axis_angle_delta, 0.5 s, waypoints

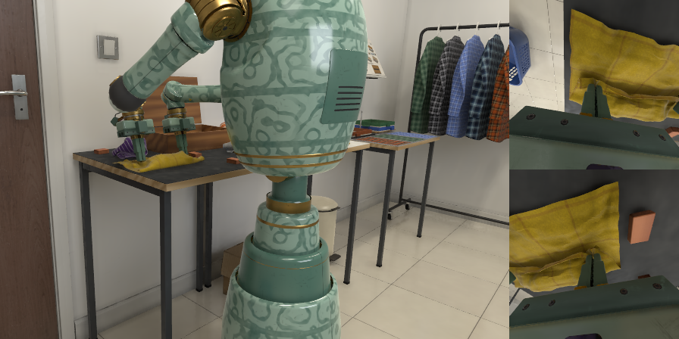R 487 -15 833, -26 0 -97, 1 -100 -1, 2. L 485 160 833, -26 0 -96, 0 -100 0, 2. Base. Camera -626 868 1094, 64 -73 -22, -75 -66 4

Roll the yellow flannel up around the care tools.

right position: -0.2 -0.1 -1.0; gripper: 0.3
left position: -0.1 0.1 -1.0; rotation: 0.44 -0.89 0.13 0.1; gripper: 0.3
